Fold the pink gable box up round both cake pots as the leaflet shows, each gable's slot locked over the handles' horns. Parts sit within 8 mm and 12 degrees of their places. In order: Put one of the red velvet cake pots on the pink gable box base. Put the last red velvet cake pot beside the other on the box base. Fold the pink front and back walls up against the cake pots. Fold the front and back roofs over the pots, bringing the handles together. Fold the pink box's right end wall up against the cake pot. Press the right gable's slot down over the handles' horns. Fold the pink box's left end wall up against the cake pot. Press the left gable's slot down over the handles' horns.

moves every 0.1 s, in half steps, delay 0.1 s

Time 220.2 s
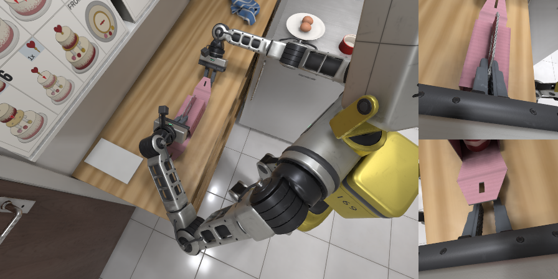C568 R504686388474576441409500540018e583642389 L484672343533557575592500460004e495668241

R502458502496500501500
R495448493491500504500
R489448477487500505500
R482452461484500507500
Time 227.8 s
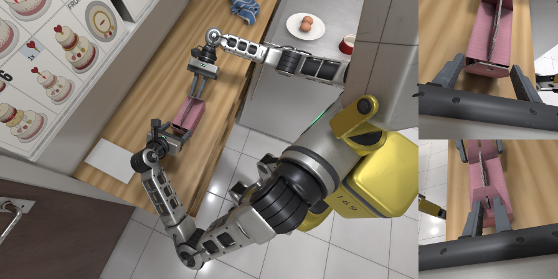C568 R492668362467557425409500540018e579646384 L479673332533558575592499460089e497665233

hold
L498500498
L496504491
L492512482
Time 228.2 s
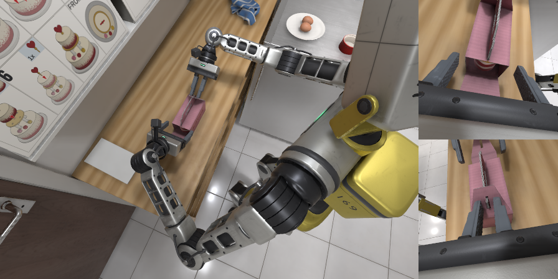C568 R492668362467557425409500540018e579646383 L479673332533558575591500460090e497665233

L484524463
L475532447
L473536440
L473538440
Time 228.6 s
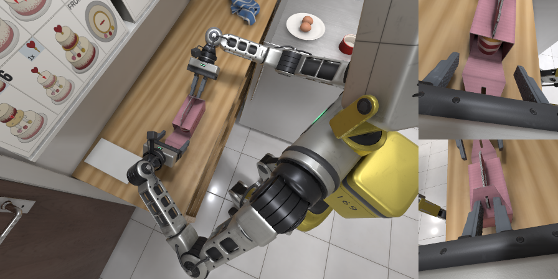C568 R492668362467557425409500541018e579646384 L475679322533557575592499460090e499665227

L477534448
L482528461
L487518475
L493512484
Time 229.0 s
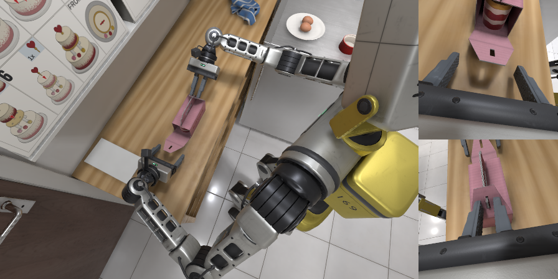C568 R492668362467557425409500541018e579646384 L470686312533557575591499460090e503664222

hold
hold
L500500500500500500460
L500500500500500500460
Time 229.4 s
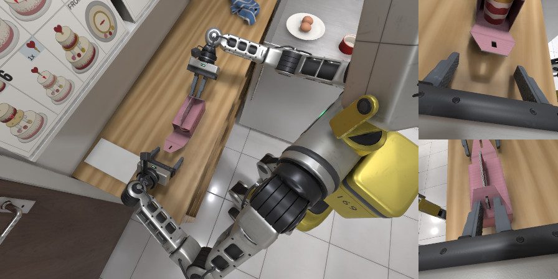C568 R492668362467557425409500541018e579646384 L470687311533558575591500460090e504663221

L500500500500500500460
L500500500500500500463
hold
hold
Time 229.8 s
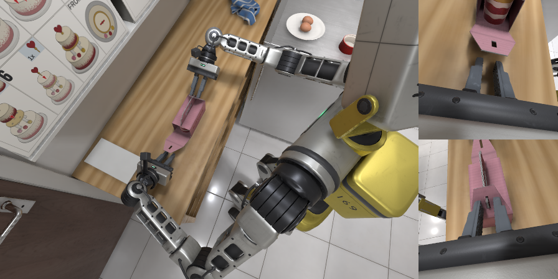C568 R492668362467557425409500540018e579646384 L470687311533558575591500460018e504663221

hold
L500492500
L500482500
L502466502e493496503
L503454507
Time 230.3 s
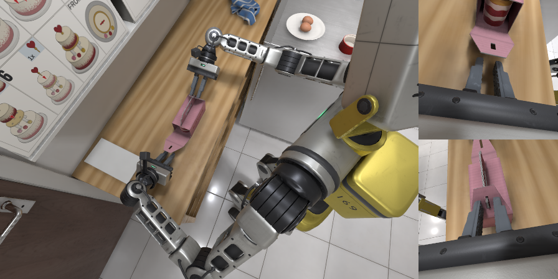C568 R492668362467557425409500540018e579646384 L470685311533558575591500460018e503663220

L508448520
L513450532
L519456541
L522462548
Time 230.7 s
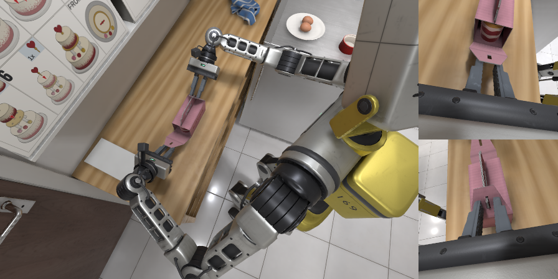C568 R492668362467557425409500540018e579646383 L471674315533558575591500460018e500661222

L523468552
L523476554
L521486550
L519494541
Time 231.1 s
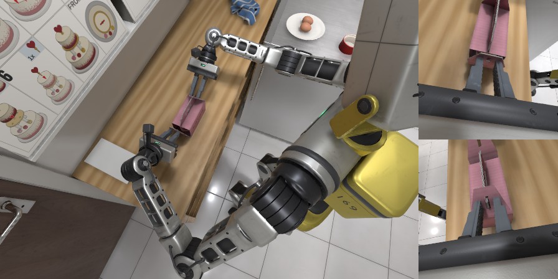C568 R492668362467557425409500540018e579646383 L476667326533558575591500460018e494661228

L515498532
L511500525
L508504518
L507504514
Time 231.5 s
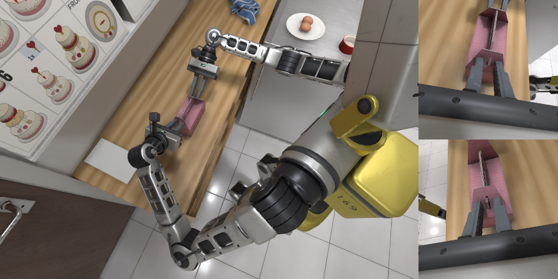C568 R492668362467557425409500540018e579646383 L480666334533558575591499460018e492662234

L506506512
L506506512
L504504509
L503502505
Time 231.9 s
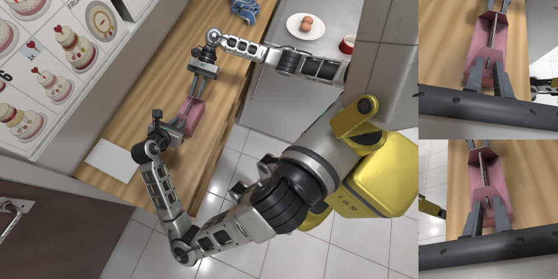C568 R492668362467557425409500541018e579646383 L481667337533558575591500460018e492663236

L502502502
hold
hold
R502496502 L498496498
R504490509 L496492491e502500498
